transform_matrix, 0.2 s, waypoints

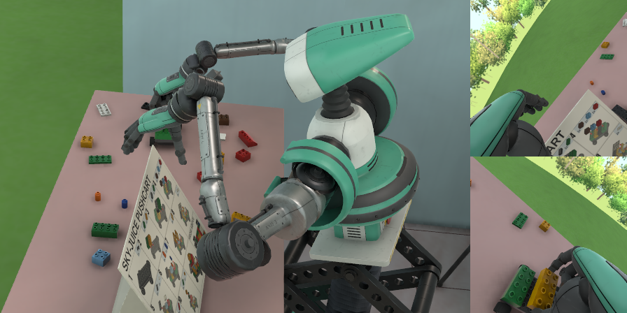R 630 -222 87, -1 1 -100, 91 41 0, 39, tips 15 10 124, 15 84 125, 6 45 62, -10 43 56, -22 41 51. L 416 269 322, 0 0 -100, -100 0 0, 96, tips 15 12 123, 21 -106 124, 4 -106 125, -12 -107 122, -28 -104 102. Base. Camera -177 1485 1251, 27 -78 -57, -92 -38 8
right matrix: -0.411 0.912 -0.009 0.630 0.912 0.411 0.007 -0.222 0.010 -0.005 -1.000 0.087; gripper: 0.039; thumb: 0.015 0.010 0.124; index: 0.015 0.084 0.125; middle: 0.006 0.045 0.062; ring: -0.010 0.043 0.056; little: -0.022 0.041 0.051
left matrix: 0.000 -1.000 -0.001 0.416 -1.000 0.000 0.000 0.269 0.000 0.001 -1.000 0.322; gripper: 0.096; thumb: 0.015 0.012 0.123; index: 0.021 -0.106 0.124; middle: 0.004 -0.106 0.125; ring: -0.012 -0.107 0.122; little: -0.028 -0.104 0.102
base: 0.000 0.000 0.000

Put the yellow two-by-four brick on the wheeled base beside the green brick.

right matrix: -0.413 0.911 -0.008 0.630 0.911 0.413 0.006 -0.223 0.008 -0.005 -1.000 0.084; gripper: 0.024; thumb: 0.016 0.025 0.123; index: 0.016 0.070 0.124; little: -0.021 0.041 0.051
left matrix: 0.000 -1.000 0.000 0.416 -1.000 0.000 0.000 0.269 0.000 0.000 -1.000 0.322
